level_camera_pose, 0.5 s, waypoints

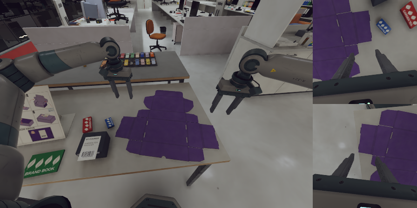R 323 433 390, -4 100 1, -99 -4 13, 70. L -182 425 496, 3 100 1, -99 3 12, 70. Base. Head 7 44. Camera 1383, 0 70 71, 100 0 0
R581608348496600501401496513070 L454606374503600501401503512070 B500500500 E500500

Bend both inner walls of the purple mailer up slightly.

R577614341494600501401494513070 L452615358506600500401506513070
